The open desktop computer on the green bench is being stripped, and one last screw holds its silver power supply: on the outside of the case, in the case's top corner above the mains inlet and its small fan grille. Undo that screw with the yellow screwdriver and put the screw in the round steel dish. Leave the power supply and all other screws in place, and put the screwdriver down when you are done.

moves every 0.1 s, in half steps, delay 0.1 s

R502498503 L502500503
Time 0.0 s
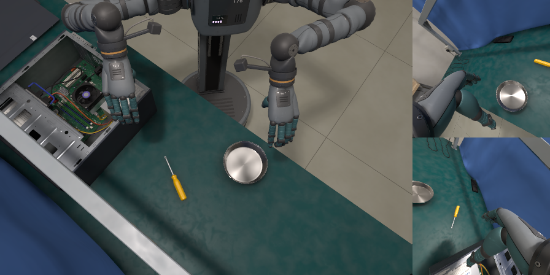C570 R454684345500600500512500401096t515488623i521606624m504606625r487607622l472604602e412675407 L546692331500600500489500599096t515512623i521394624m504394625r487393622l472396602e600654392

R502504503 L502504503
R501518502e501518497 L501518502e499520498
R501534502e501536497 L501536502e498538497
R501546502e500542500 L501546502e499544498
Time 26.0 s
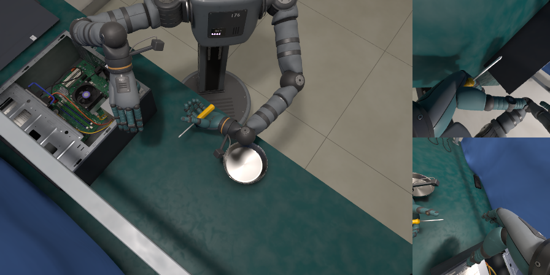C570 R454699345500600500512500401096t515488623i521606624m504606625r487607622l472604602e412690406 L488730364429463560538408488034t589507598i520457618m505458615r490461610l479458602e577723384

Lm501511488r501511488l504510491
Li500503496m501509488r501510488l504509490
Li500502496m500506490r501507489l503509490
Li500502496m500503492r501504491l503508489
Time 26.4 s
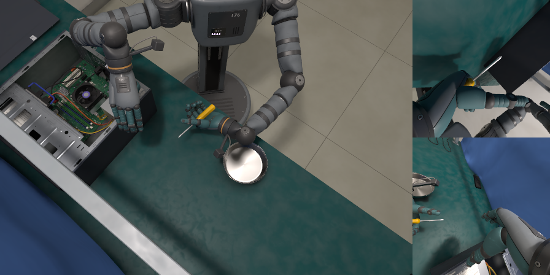C570 R454699345500600500512500401096t515488623i521606624m504606625r487607622l472604602e412690406 L488730364429463560538408488024t592507596i520464612m506472600r492475595l481471591e577723384

Li499502496m500501494r500501494l503506490
Li499503495m500500494r500500495l504501494
Li500503495m500500494r500500495l504498498
Li500502495m500500494r500500495
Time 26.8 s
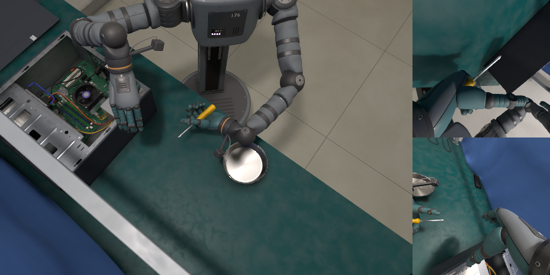C570 R454699345500600500512500401096t515488623i521606624m504606625r487607622l472604602e412690406 L488730364429463560538408488021t592506596i519467607m506474591r492477587l483478581e577723384

R502488503e501490497 L501488502i500502495m500499494r500500495l503498500e496486498
R502472503e501474497 L501472502i500501495m500499495r499500495l504499499e496470498
R502458503e502462496 L502458503i500501495m500499495r499500494l504499498e496460498
R502450503e503458493 L502450503i500501495m500498495l504499498e496456498
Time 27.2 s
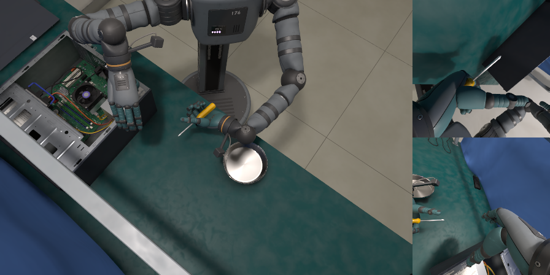C570 R454695345500600500512500401096t515488623i521606624m504606625r487607622l472604602e412687406 L488725364429463560538408488020t592506596i519469600m506473584r493476584l484477578e577720384

R501448502e503456493 L502450503i500501495m500498495r499499494l505498498e496454498
R503452501e502456496 L502454503i500501495m500498495l505498498e496454498
R504460502e500458500 L502458503i500501495m500498495r499499495l505498498e494456499
R502472503e497464507 L502470503i500500495m500498495r499499494l505498498e493462500
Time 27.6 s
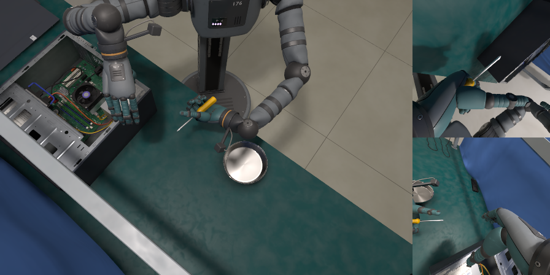C570 R454684345500600500512500401096t515488623i521606624m504606625r487607622l472604602e413677405 L488715364429463560538408488021t592506596i519471594m506471578r492475580l484476575e578710384

Re497480507 Li500500495m500498495l506498498
R501498502 L499498503i500500495m500497496r499499494l506498498
R501498502 L501498502i500499495m500497496r499499494l506498498
Li500499495m500497496l506498498
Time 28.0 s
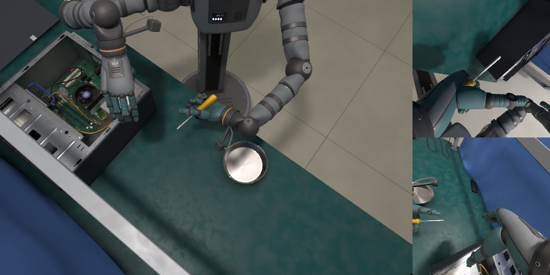C570 R454682345500600500512500401096t515488623i521606624m504606625r487607622l472604602e412672407 L488712364429463560538408488023t592506596i519471587m506467572r493474577l484476572e577706384

Li500499495m500497496r499499495l506497498
Lt504489497i500499495m500497496r499499495l506497498
Lt508476493i500499496m500497497r499499495l506497498
Lt503464497i500499495m500496497r498499495l506497498
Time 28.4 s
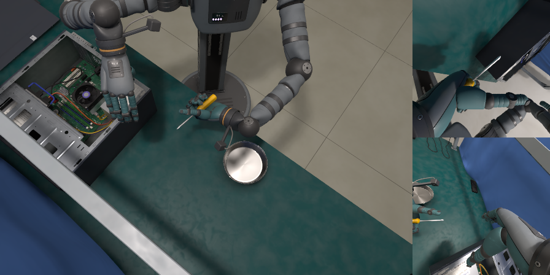C570 R454681345500600500512500401096t515488623i521606624m504606625r487607622l472604602e412672407 L488712364429463560538408488020t595501594i519469581m506463567r493473574l485474568e577706384

Lt495460502i500498496r498498495l506497498
Lt487460501i500498496r498498495l506497498
Lt480462497i500498496m500499499r498498495l506497498
Lt476465493i500498496m500499499r498499495
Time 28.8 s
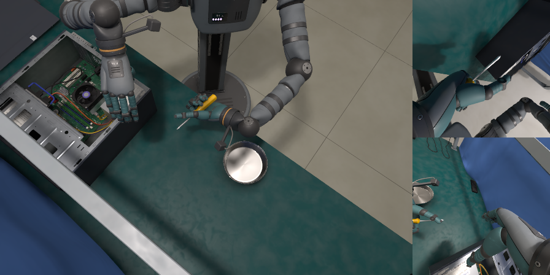C570 R454681345500600500512500401096t515488623i521606624m504606625r487607622l472604602e412672407 L488712364429463560538408488000t591454594i519467576m506460564r493471571l485472566e577706384

Lt474470491i501498496m500498498r498498495l506498499
Lt478479492i501498496r498498495
Lt484487494i501498496m499498498
Lt488493495i501498496m499499499r497499495
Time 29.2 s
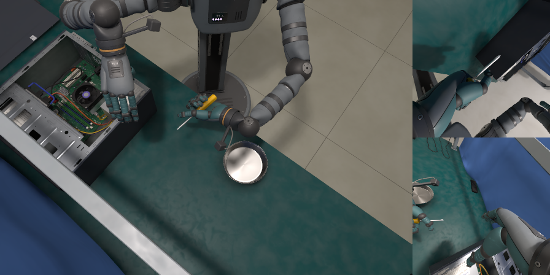C570 R454681345500600500512500401096t515488623i521606624m504606625r487607622l472604602e412672407 L488712364429463560538408488000t562419584i520465570m506459563r494469569l486471564e577706384

Lt492496494i500497496m499500499r497499494
Lt494498495i500497497m500501500
Lt498498495i499497498r497499494
Lt502497491i499496498m501501501r497499494
